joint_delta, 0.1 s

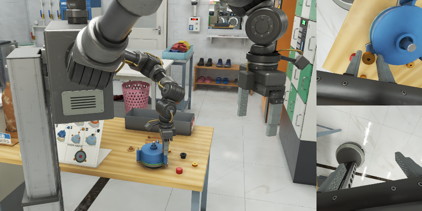R joints -19 131 19 113 -69 33 132, 416 -478 505, 0 0 -100, 0 -100 0, 110. L joints 66 27 -102 105 -73 -27 159, 403 179 98, 0 0 -100, 13 99 0, 33. Torso joints 895. Base. Camera 30 -1045 765, 25 91 -33, 96 -26 1

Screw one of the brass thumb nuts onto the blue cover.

L501499498501501501485500 B500500500
